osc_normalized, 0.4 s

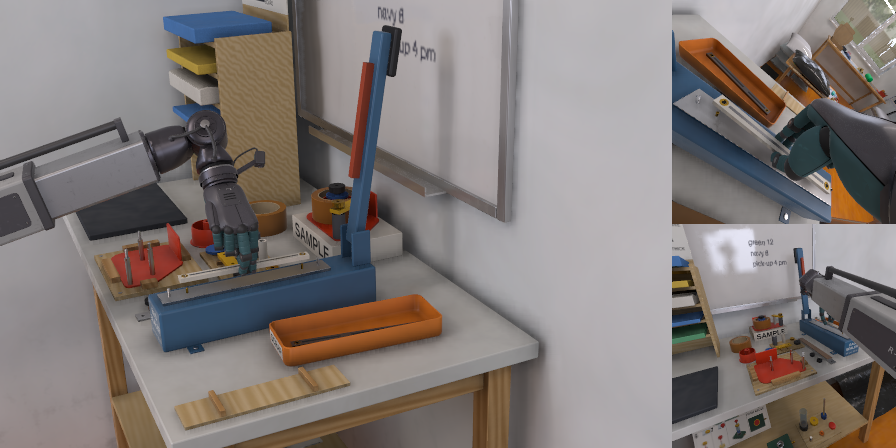R 552 -431 889, 0 0 -100, -41 -91 0, 12, tips 16 33 122, 23 61 122, 6 59 123, -8 29 64, -17 31 57. Base. Camera -313 -1432 1444, 69 63 -35, 66 -75 -4

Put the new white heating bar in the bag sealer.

[0.004, 0.005, -0.020, 0.004, 0.005, 0.027, 1.00, 0.000, 0.000, 0.000, 0.000, 0.000, 0.000, 0.000, 0.000, 0.000, 0.000, 0.000, 0.000, 0.000, 0.000, 0.000, 0.000, 0.000, 0.000]
